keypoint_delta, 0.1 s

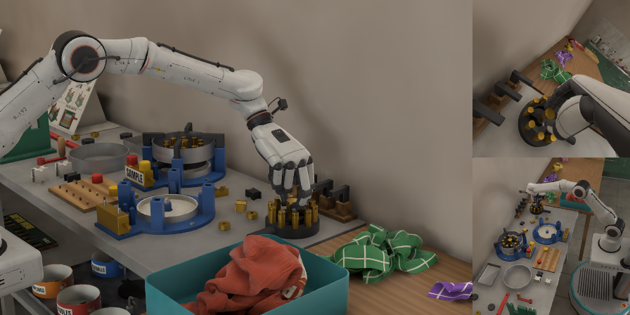R 126 642 1613, 3 100 0, 65 -2 -76, 19, tips 21 45 176, 33 86 178, 8 85 177, -15 61 80, -31 60 72. Base. Camera 1513, 0 31 95, 100 1 0

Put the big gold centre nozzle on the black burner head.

R502502503512500492481501507t505531489i497481493m500488495r501500500l501500500 B500500500
